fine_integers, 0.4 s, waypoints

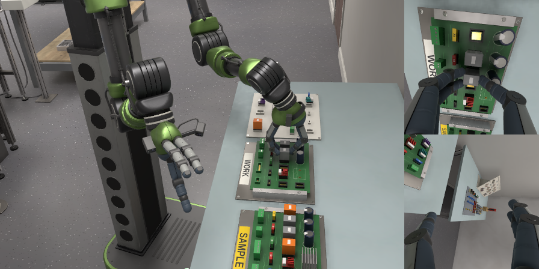R 460 -583 257, 67 -62 -41, 30 -28 91, 126, tips 0 -75 146, 12 74 147, -12 74 147. L 533 -134 59, -6 -2 -100, 97 23 -6, 22, tips 0 19 144, 12 -19 146, -12 -20 146. Base. Camera 775 -1138 787, -37 75 -54, 91 40 -8
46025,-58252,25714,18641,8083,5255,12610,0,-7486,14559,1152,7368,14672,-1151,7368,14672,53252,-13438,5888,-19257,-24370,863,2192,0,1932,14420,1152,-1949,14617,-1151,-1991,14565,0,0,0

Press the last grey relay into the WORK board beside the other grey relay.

45956,-58234,25720,18644,8081,5257,12610,0,-7483,14560,1152,7360,14675,-1152,7360,14675,53214,-13438,5653,-19262,-24378,881,2317,0,2045,14420,1152,-2080,14621,-1151,-2122,14580,-4,0,0
